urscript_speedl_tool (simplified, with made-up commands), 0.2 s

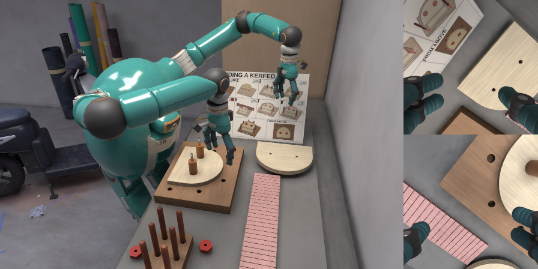R 29 523 722, 3 100 2, -49 0 87, 81, tips 0 -50 145, 12 49 146, -12 48 146. L 298 494 1022, 1 100 1, 35 1 -94, 54, tips 0 36 145, 12 -35 147, -12 -35 146. Base. Camera 739, -3 53 85, 100 6 0

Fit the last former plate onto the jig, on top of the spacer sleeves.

right: speedl(in_tool([-0.184, 0.058, 0.121, 0.00, -0.09, 0.00]), a=5)
right: rq_move(90)
right: set_thumb([0.000, 0.000, 0.000])
right: set_index([0.000, 0.000, 0.000])
right: set_middle([0.000, 0.000, 0.000])
left: speedl(in_tool([0.089, 0.120, 0.176, 0.01, 0.04, 0.00]), a=5)
left: rq_move(145)
left: set_thumb([0.000, 0.000, 0.000])
left: set_index([0.000, 0.000, 0.000])
left: set_middle([0.000, 0.000, 0.000])
set_base([0.000, 0.000, 0.00])
